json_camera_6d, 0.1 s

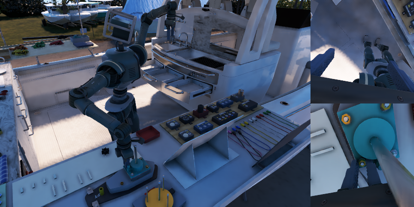R -146 306 1014, 0 86 50, 48 44 -76, 17. L 116 -512 1525, 0 86 51, -31 48 -82, 110. Base. Camera 865, 0 -86 -51
{"right": {"position": [-0.146, 0.306, 1.014], "rotation": [0.878, -0.243, 0.412, 0.478, 0.439, -0.761], "gripper": 0.017}, "left": {"position": [0.116, -0.512, 1.525], "rotation": [0.951, 0.154, -0.268, -0.310, 0.481, -0.820], "gripper": 0.110}, "base": [0.000, 0.000, 0.000]}

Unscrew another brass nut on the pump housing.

{"right": {"position": [-0.146, 0.306, 1.014], "rotation": [0.981, -0.099, 0.164, 0.192, 0.492, -0.849], "gripper": 0.027}, "left": {"position": [0.116, -0.512, 1.524], "rotation": [0.951, 0.154, -0.268, -0.309, 0.481, -0.820], "gripper": 0.110}, "base": [0.000, 0.000, 0.000]}
